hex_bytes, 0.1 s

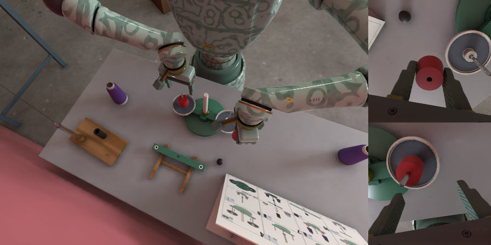R -64 644 393, 3 100 0, -92 3 39, 78. L 127 626 203, -1 100 -1, -2 1 100, 38. Base. Camera 748, -7 93 37, 100 8 0

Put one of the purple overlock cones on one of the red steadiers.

7B18FC7C58088047D84978788A374A800800800FF4800800800
